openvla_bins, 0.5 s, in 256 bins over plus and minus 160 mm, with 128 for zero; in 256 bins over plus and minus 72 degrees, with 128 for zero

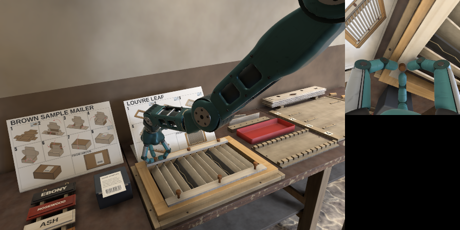R -73 191 902, 8 92 38, 39 33 -86, 24, tips 0 -20 137, 17 10 136, -17 10 137. Base. Camera 1369, -8 -92 -38

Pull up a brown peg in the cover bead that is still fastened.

128 132 130 128 128 128 35 128 131 128 126 127 128 130 127 128 128 128 128
